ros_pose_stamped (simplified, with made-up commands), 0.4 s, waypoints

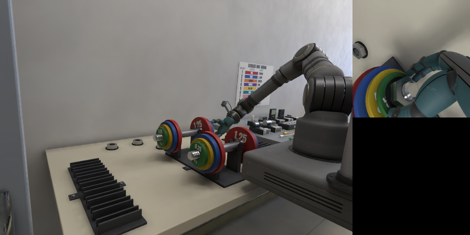R 468 19 95, 0 100 0, 17 0 -98, 55, tips 13 5 104, 20 73 106, 5 73 105. Base. Camera -155 649 301, 80 -57 -18, -57 -82 4
pose: {position: {x: 0.4679, y: 0.0186, z: 0.0949}, orientation: {x: -0.705, y: -0.062, z: -0.061, w: 0.704}}
gripper: {position: 0.0547}
thumb: {thumb_x: 0.0130, thumb_y: 0.0053, thumb_z: 0.1041}
index: {index_x: 0.0200, index_y: 0.0726, index_z: 0.1058}
middle: {middle_x: 0.0052, middle_y: 0.0728, middle_z: 0.1051}
base: {forward: 0.0000, left: 0.0000, turn_left: 0.000}

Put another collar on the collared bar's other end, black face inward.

pose: {position: {x: 0.5009, y: -0.0227, z: 0.1258}, orientation: {x: -0.743, y: -0.128, z: -0.050, w: 0.654}}
gripper: {position: 0.0546}
thumb: {thumb_x: 0.0131, thumb_y: 0.0048, thumb_z: 0.1043}
index: {index_x: 0.0200, index_y: 0.0725, index_z: 0.1058}
middle: {middle_x: 0.0053, middle_y: 0.0731, middle_z: 0.1049}
base: {forward: -0.0001, left: 0.0000, turn_left: 0.000}
